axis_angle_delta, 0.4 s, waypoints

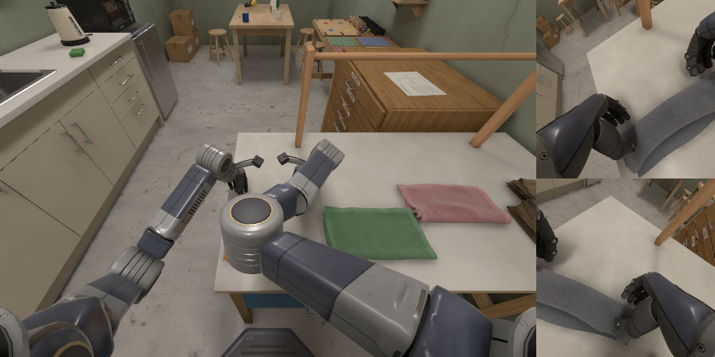R 571 -97 837, -23 15 -96, 97 1 -23, 36, tips 15 21 124, 21 72 125, 4 73 125, -12 73 122, -28 74 109. L 560 86 837, -22 -15 -96, -97 0 22, 36, tips 15 -22 124, 21 -72 126, 4 -73 126, -12 -73 122, -28 -74 109. Base. Head 0 48. Camera 113 1 1416, 67 0 -75, 0 -100 0

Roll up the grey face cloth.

right position: 0.0 -0.1 -1.1; gripper: 3.6; thumb: 0.0 0.0 0.0; index: 0.0 0.0 -0.1; middle: 0.0 0.0 0.0; ring: 0.0 0.0 0.0; little: 0.0 0.0 0.0
left position: -0.1 0.0 -1.1; rotation: 0.20 -0.97 0.16 0.1; gripper: 3.6; thumb: 0.0 0.0 0.0; index: 0.0 0.0 0.0; middle: 0.0 0.0 0.0; ring: 0.0 0.0 0.0; little: 0.0 0.0 0.0
base: 0.0 0.0 0.0
head: 0.1 0.0
